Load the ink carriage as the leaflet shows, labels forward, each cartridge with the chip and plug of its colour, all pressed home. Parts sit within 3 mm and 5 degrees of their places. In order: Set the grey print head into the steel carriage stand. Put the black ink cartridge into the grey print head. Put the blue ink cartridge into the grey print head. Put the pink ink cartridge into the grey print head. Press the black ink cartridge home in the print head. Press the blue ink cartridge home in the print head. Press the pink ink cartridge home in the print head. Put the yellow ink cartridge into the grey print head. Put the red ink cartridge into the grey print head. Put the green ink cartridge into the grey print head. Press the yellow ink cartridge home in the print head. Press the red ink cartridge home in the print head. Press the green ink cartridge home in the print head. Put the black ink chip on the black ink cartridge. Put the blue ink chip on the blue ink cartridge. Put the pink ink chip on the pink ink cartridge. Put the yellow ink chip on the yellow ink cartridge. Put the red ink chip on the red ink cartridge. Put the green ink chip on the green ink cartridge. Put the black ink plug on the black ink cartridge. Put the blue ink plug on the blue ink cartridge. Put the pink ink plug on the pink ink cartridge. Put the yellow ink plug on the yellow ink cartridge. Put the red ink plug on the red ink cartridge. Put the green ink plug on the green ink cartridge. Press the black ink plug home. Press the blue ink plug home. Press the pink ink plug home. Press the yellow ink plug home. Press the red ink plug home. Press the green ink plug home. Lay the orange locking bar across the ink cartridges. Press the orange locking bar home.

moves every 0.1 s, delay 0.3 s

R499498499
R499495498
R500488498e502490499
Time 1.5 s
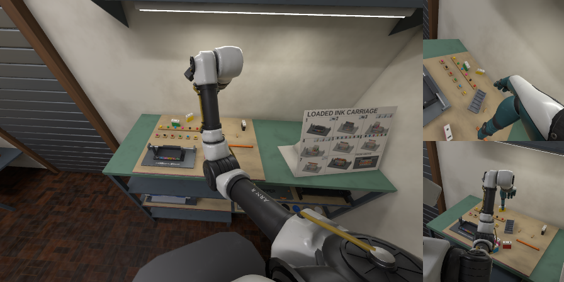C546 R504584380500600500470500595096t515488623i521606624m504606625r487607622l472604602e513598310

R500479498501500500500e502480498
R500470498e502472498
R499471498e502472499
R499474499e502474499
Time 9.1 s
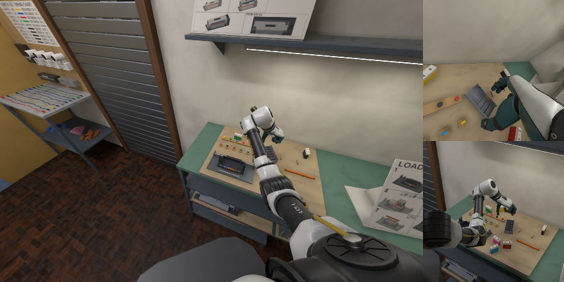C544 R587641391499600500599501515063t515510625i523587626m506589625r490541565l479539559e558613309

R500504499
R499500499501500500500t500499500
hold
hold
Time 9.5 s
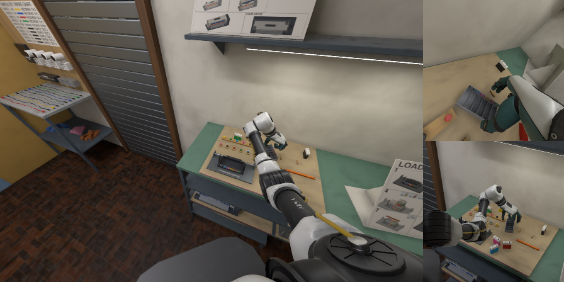C544 R591651392500600500600500502075t515502624i523592626m506592625r490540566l479539560e557611311

R499481499t500505500i500497500m500495500
R499466499
R499465499500500500500i500497500
R500478498i500501500m500499500
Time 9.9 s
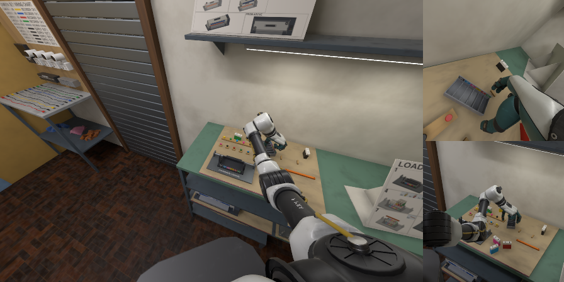C544 R591649392500600500600500502074t515502624i523592626m506591625r490540566l479539560e557611311

R500489498t500509500i500497500m500496499r500500499l500500499
Rt500501500m500499500l500500499
Rt500506500m500497500
Rt500496500m500502501l500500501
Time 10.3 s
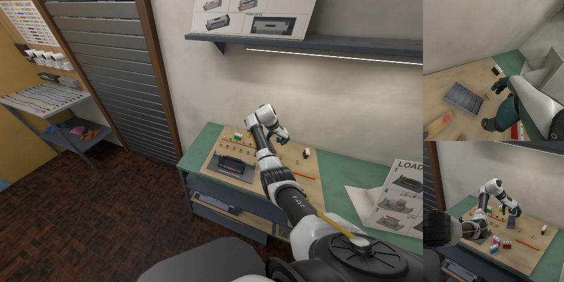C544 R592639392500600500600500502065t515508624i523590626m506587625r490540566l479539560e558609313

Rm500501500r500500501l500500501
Rm500502500
B500500501
B502498511
B506495529
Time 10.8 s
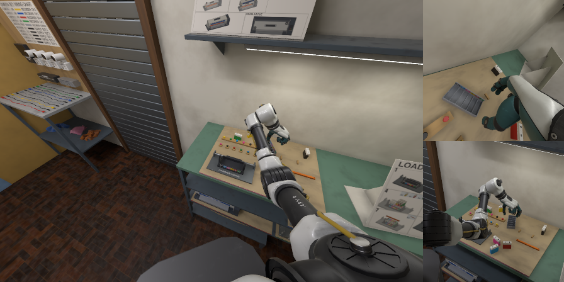C544 R591639392500600500600500502064t515508624i523587626m506587625r490540566l479539560e558609312

R499498500 B510493546
B511492553
B510493548
B507495534
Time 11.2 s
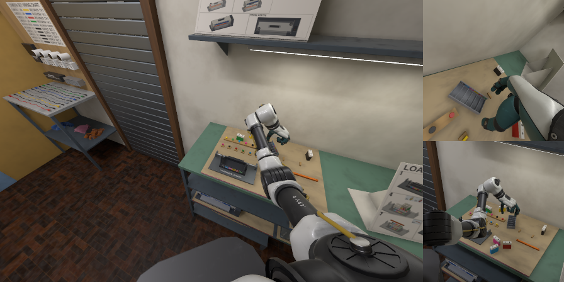C543 R592639392500600500600500502065t515507624i523587626m506587625r490540566l479539560e557609316

hold
hold
hold
hold
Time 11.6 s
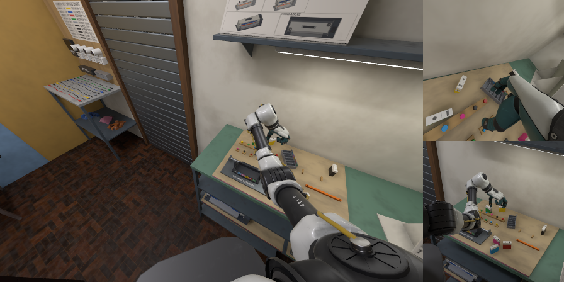C544 R591639391500600500600500502065t515507624i523587626m506587625r490540566l479539560e558608311

hold
hold
hold
hold
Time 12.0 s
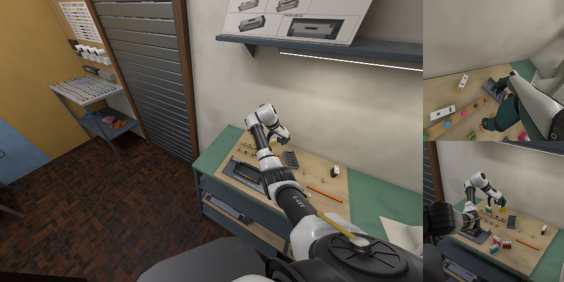C544 R592639392500600500600500502065t515507624i523587626m506587625r490540566l479539560e558609313

hold
R515497491500503500500
R533498485500506500500
R552503477500508500500
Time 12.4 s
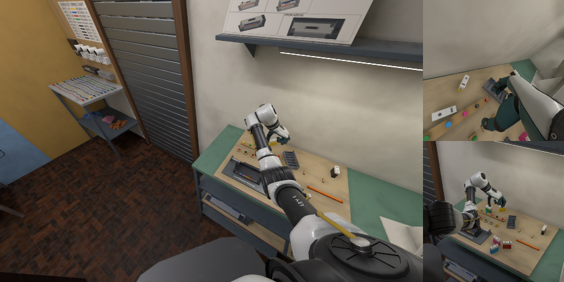C544 R591639392500600500600500502065t515507624i523587626m506587625r490540566l479539560e558609312

R560510474500509500500
R549523478500508500500
R530532485500506500500
R512524493
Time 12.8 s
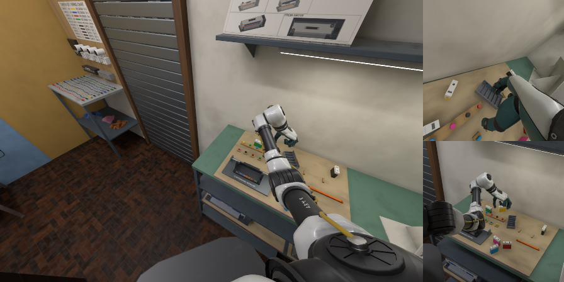C544 R603640387500600500600500495065t515507624i523587626m506587625r490540566l479539560e567609309

R502508497
hold
R499498498
R500499499
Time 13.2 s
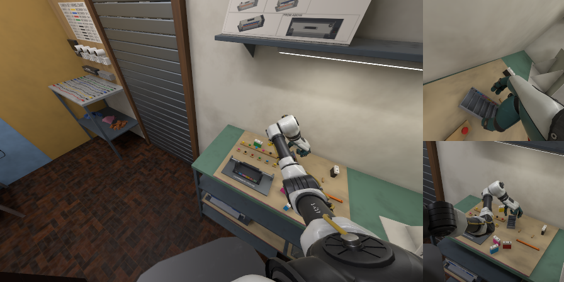C544 R618650381499600500599501486065t515507624i523587626m506587625r490540566l479539560e575610305

R500505499
R499512499
R498519499
R499521499501500499500
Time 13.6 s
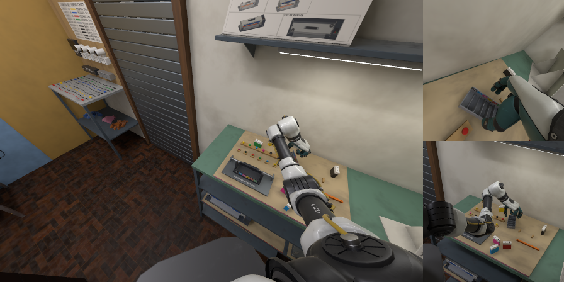C544 R618651381500600500599500486065t515507624i523587626m506587625r490540566l479539560e575610305

R499516499
R500509498
hold
hold
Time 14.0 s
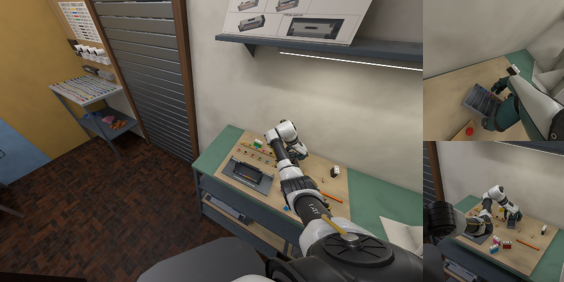C544 R618658381500600500599500486065t515507624i523587626m506587625r490540566l479539560e573611305

hold
R499498499t500505500i500496500m500495500
R498498499
Rt500505500i500496500m500495500
Rt500504500i500496500m500495500
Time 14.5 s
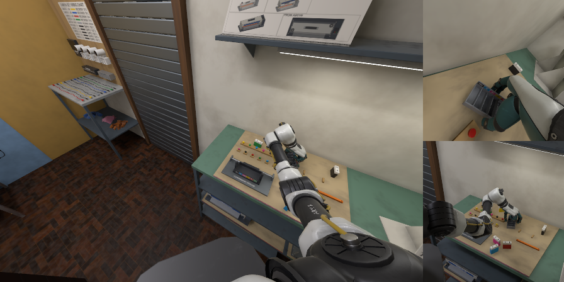C544 R618661381500600500599500486065t515507624i523587626m506587625r490540566l479539560e572612305

Rt500504500i500496500m500495500
Rt500504500i500495500m500498500
Rt500499500i500500499
R500496499t500510499i500496499m500495499r500500498l500500499
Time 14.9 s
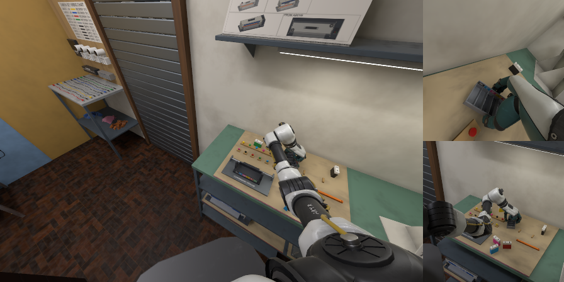C544 R618661381500600500599500486053t515513624i523581626m506580626r490540566l479539560e572612305

R499486499t501522497i499491499m500489498r500500497l501500497
R498472499500499500500t502530493i499486498m500486496r500500497
R494456498500497500500t502528494m500486496r500500497l501501497
R486446497500493500500t502529493i499484498m500484496r500500497l501500497
R467451496499485500500r500500497l500500498
